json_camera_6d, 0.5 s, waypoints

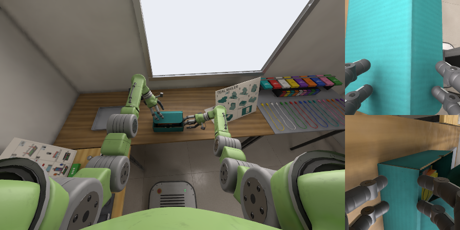R 106 70 884, -82 35 45, -57 -46 -68, 36, tips 19 -25 146, 18 27 146, -18 26 147, -18 -26 146. L -86 -12 807, 43 70 57, 3 62 -79, 80, tips 18 48 147, 18 -48 147, -18 -48 147, -18 48 147. Base. Camera 831, 0 -57 -82
{"right": {"position": [0.106, 0.070, 0.884], "rotation": [0.032, 0.819, -0.573, -0.571, -0.455, -0.683], "gripper": 0.036, "thumb": [0.019, -0.025, 0.146], "index": [0.018, 0.027, 0.146], "middle": [-0.018, 0.026, 0.147], "ring": [-0.018, -0.026, 0.146]}, "left": {"position": [-0.086, -0.012, 0.807], "rotation": [0.902, -0.354, -0.246, 0.029, 0.619, -0.785], "gripper": 0.080, "thumb": [0.018, 0.048, 0.147], "index": [0.018, -0.048, 0.147], "middle": [-0.018, -0.048, 0.147], "ring": [-0.018, 0.048, 0.147]}, "base": [0.000, 0.000, 0.000]}

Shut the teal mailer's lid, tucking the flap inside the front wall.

{"right": {"position": [0.104, 0.078, 0.895], "rotation": [0.030, 0.820, -0.572, -0.573, -0.455, -0.682], "gripper": 0.028, "thumb": [0.019, -0.025, 0.146], "index": [0.018, 0.025, 0.146], "middle": [-0.018, 0.024, 0.146], "ring": [-0.018, -0.026, 0.146]}, "left": {"position": [-0.086, -0.003, 0.822], "rotation": [0.905, -0.315, -0.287, 0.023, 0.709, -0.705], "gripper": 0.081, "thumb": [0.018, 0.048, 0.147], "index": [0.018, -0.048, 0.147], "middle": [-0.018, -0.047, 0.147], "ring": [-0.018, 0.042, 0.147]}, "base": [0.000, 0.000, 0.000]}
